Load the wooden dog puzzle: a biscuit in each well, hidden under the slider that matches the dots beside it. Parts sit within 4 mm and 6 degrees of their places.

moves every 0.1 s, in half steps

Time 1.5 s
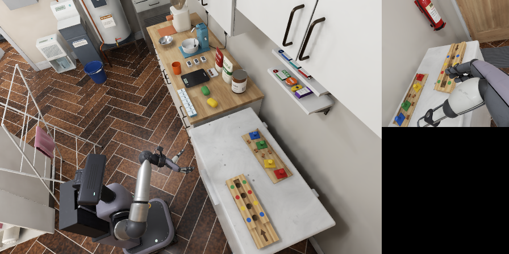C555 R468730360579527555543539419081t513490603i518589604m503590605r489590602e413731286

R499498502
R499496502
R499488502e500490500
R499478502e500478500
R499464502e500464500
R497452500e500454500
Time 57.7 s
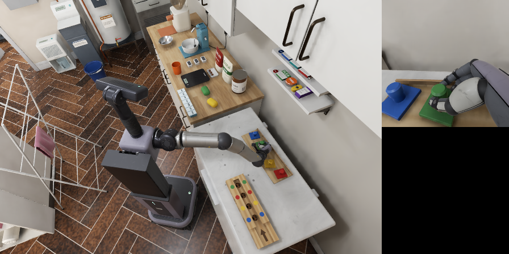C555 R581807419488556582599498516013t513520605i513556606m505537562r492534556e513731384

Rt500509498i501491497m500500497r500500497
Rt500511497i501491497
R498484499t501511498i501491498
R497460498t501508498m500500497r500500498
R493434483500502500500r500500498
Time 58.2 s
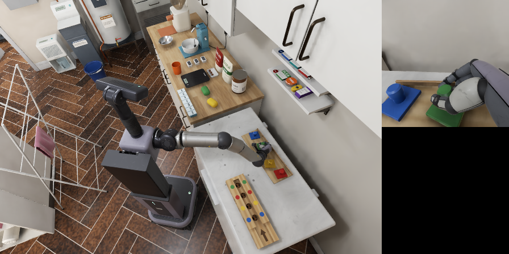C555 R582805418488556582599499516005t513526604i513550604m505537558r492534552e513729385

R485416455500508500500t500508498i501493498m500500498r500500498e494424535
R478420420499520502500m500500498r500500498e489422532
R473438390496532502500t500508498m500500498r500500498e488432521
R470462370495542504500m500500498r500500498
R468482363492546504500t501509498i501494499m500501498r500501498
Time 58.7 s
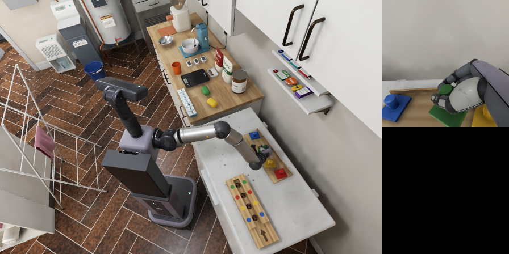C555 R579792405497557582600500504003t513527603i514548604m505537554r492534549e511714391

R466492362492548504500
R465496364492548504500i501494498
R465498364492548504500t500508498i501493498r500501499
R466498365492548504500
R466500365492548504500
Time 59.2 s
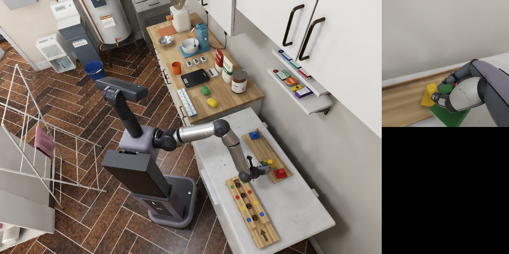C555 R572791374525562574594502467001t514529604i514547604m505538552r492536547e511712391

R466500365492548504500
R466500365494550505500
R466498365492550504500e504518478
R468498366492550504500e503518475
R467498368492548504500
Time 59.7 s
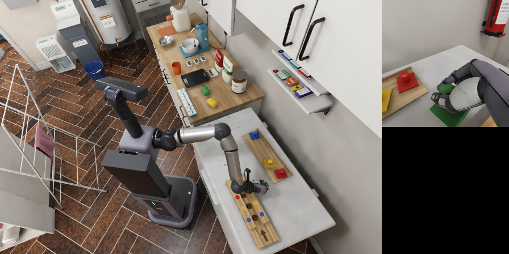C555 R567791345546567558577503436001t514529604i514547604m505538552r492536547e511715387

R467498368492548504500
R467498368492548504500
R468498369492550504500
R470498367492550504500
R470498370492546504500
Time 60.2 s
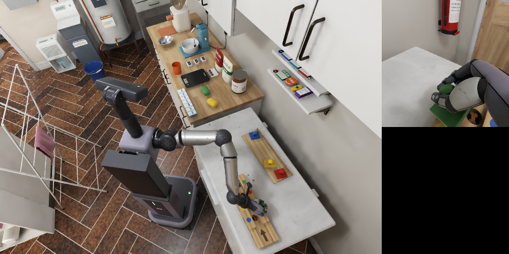C555 R561791316560571536551501414001t514529604i514547604m505538552r492536547e512722382

R470498370493540503500
R474500385494530501500
R478504408496518502500
R484504440
R491502469
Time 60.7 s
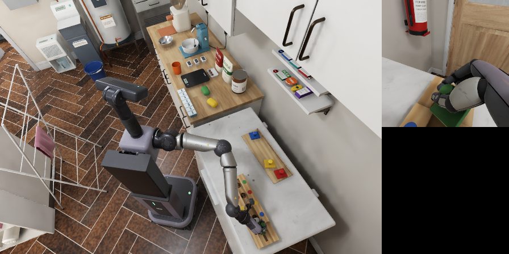C555 R556792293565573522533499405001t514529604i514547604m505538552r492536547e511733373

hold
hold
hold
hold
Rt501509497
hold
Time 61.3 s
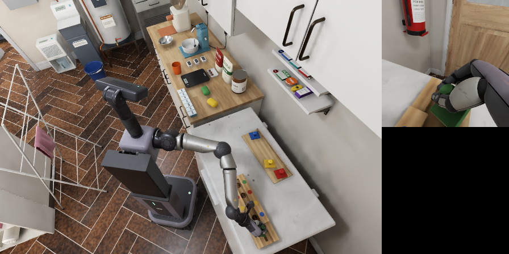C555 R556792291565573521532499405001t514529604i514547604m505538552r492536547e511734372

R499496504
hold
hold
hold
R503500500504492495500
R506500495507482493500
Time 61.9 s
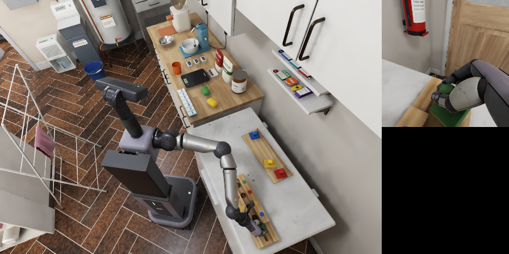C555 R556792292565573522533499406001t515529603i514547605m505538552r492536547e511734372

R509502491511474491500
R509502491514470491500
R507504493515468489500
R509504494514468488500
R507506493513468489500
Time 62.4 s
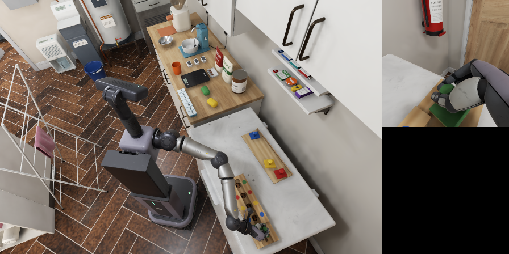C555 R558793290563566540550504413001t515529603i514547605m505538552r492536547e505744362

R507506493513470489500
R506508495511474491500
R505510496510480493500
R503508500506488495500
hold
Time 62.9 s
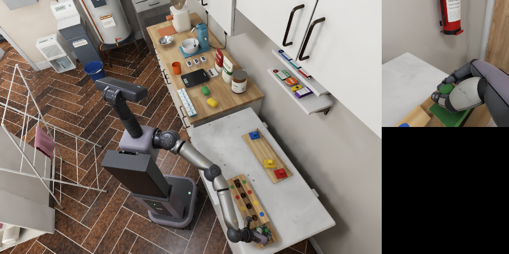C555 R560795289558558557566508426001t515529603i514547605m505538552r492536547e496750349

R500498503501498498500
hold
hold
R498498503
R496502502
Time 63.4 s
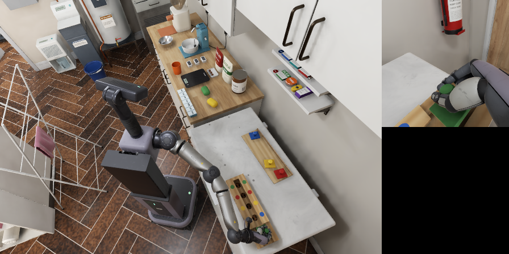C555 R560795289558557558567508426001t515529603i514547605m505538552r492536547e495751348

R496512505498498499500
R496518505
R498522503
R500518503497500500500
R504510505
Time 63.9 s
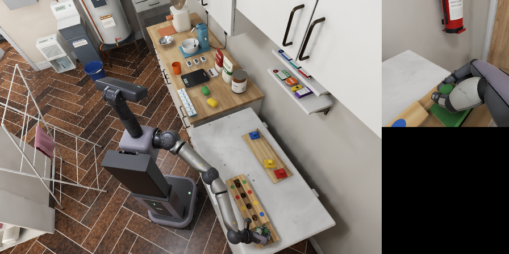C555 R560799289557558558568507427001t515529603i514547605m505538552r492536547e493752347

R504506505501500496500
R499506504506500485500
R493508500510500475500t499508498
R488506499510500473500
R488504499506500477500t499504499i500497499
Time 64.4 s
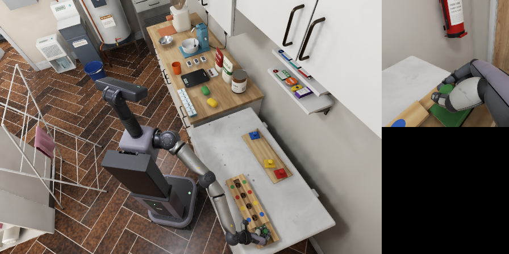C555 R560800289563549560568503427001t514529604i514547604m505539552r492536547e489755344

R490500500t500501500i500501500
R490500497501502496500t500499500i500502500
R486498495497506500500t500498500i500502500
R481498492495510504500t500497500i500503500
R481496492490514507500t500492500i500510500m500500502r500499502
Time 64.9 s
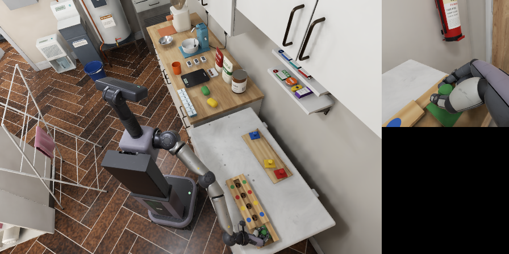C555 R558801288567546559566499425006t514526604i514550605m505538553r492536547e489756344

R482498494489516509500t499489500i499513500m500499505r500499504
R485496497491514509500t499492500i499512500r500498505
R488498499494510505500t499497500i499505500m500500505r500499505
R493496500496506505500i499500500m500500505r500499504
Rm500499504r500500503
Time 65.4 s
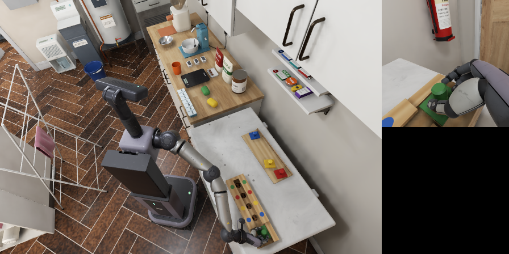C555 R556801286569553550559498420020t513517604i513563605m505537560r492534554e495753350

hold
hold
R494498518m500500501
R487498535497502500500
R479498564496502502500
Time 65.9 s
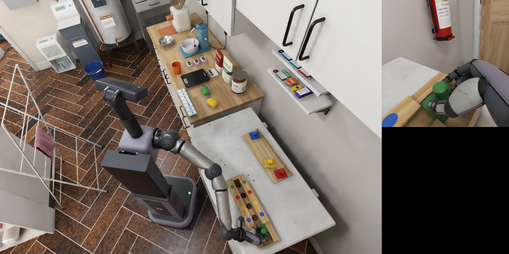C555 R555801289569553549559498419020t513517604i512562605m505536562r492534555e498752352

R471496585496502505500
R462496608496502505500
R455496621496502505500
R452498628496502505500
R452498633
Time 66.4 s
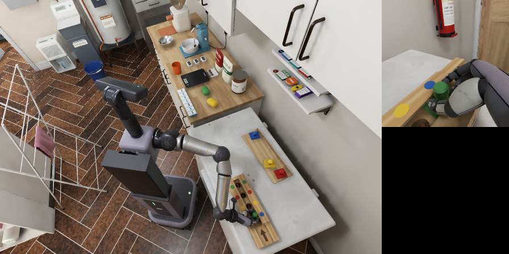C555 R547801311569557545557497418020t513517604i512562605m505536562r492534555e509740369

R453498634498500506500
R453498634496500505500e512420558
R454498632496500505500
R452498628496500505500
R456498619e500444544
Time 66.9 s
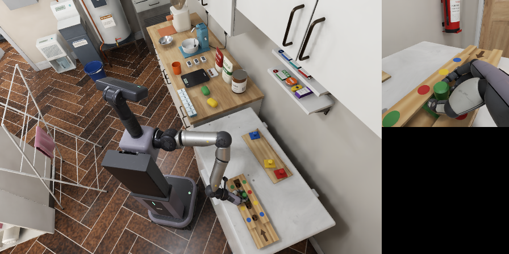C555 R537801337567560543556497417020t513517604i512562605m505536562r492534555e512724381

R460498607496500505500
R469498584496502505500
R477498562
R486500537
hold
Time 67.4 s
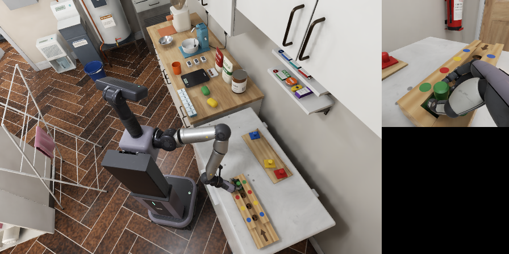C555 R532801352566562541555497416020t513517604i512562605m505536562r492534555e511716387

hold
R499498502
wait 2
R499476502t499498500i500501500
R505454504
R531436508500498500500
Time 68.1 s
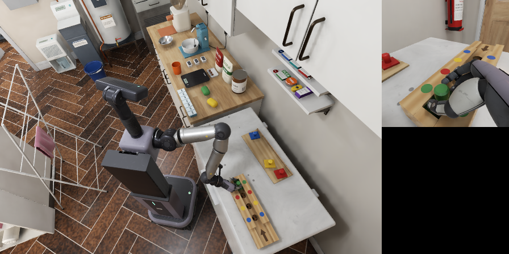C555 R532800352566562542555498417021t513516604i512563605m505536562r492534555e511714389

R564436514
R596450520502494497500
R617466522504494495500
R626484524505492496500
R630492525505492496500
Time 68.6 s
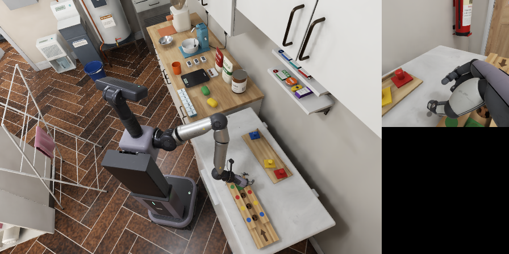C555 R548789355566561545558498418022t512515604i512563605m505536562r492534555e508705396

R630496525504492495500
R629498526504492495500
R629502526504492495500
R627506525504492495500
R621514523504492495500
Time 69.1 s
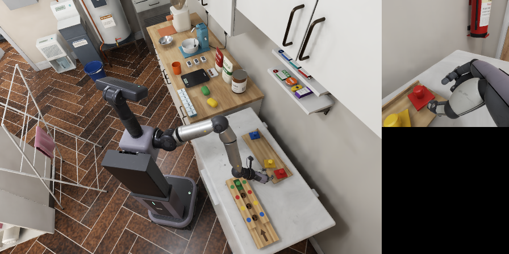C555 R578789361564557551563499422022t512515604i512563605m505536562r492534555e509708394

R608522521504492495500
R580532516
R552536510
R524528505
hold
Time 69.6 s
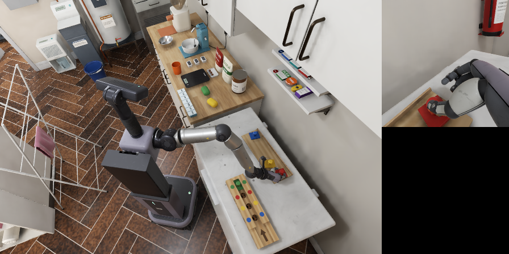C555 R595796364563555554566499425022t512515604i512563605m505536562r492534555e512718388

hold
hold
hold
R504512508
R509524514
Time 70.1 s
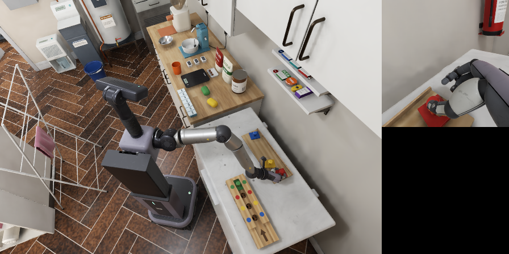C555 R595796364563555554566499425022t512515604i512563605m505536562r492534555e512719387

R514536518501500498500
R514542518
R512542514
R507536510t500504500i500497500
R503524507t500505500i500496500
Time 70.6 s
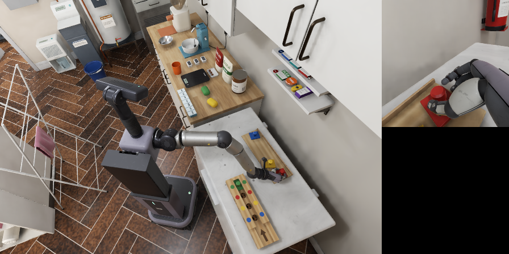C555 R598805367564554555566499425021t512516604i512563605m505536562r492534555e513726384

R499512504498498499500i500496500
Rt500504500i500496500
R499500502t500503500i500496500
R499500502500500500500t500503500i500496500
Rt500503500i500496500
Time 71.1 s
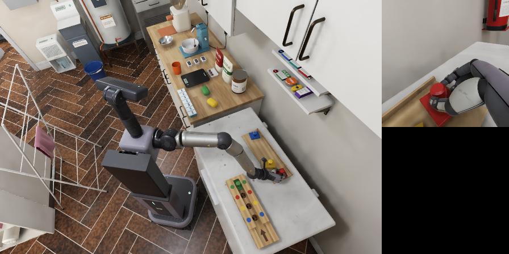C555 R599807367564554555566498425013t513521604i512558605m505536562r492534555e513728383

Ri500497500
R497498500t500507498i501494498m500500498r500500498
R497484500t501510497i502490497m500500497
R497460500r500500497
R493430493498506499500t501510498i501490498m500500497
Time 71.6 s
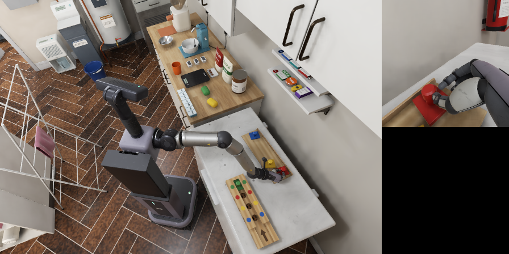C555 R599805367564554555566498425002t513529602i514550603m505536560r492534553e513727384

R485406480497514500500m500500497r500500498e492424539
R474406461496528502500t499495503i499505503m500500503r500500503
R470426456496530502500t499497503i499503503
R476460468t499499502i499501502
Rt500504500i500495500
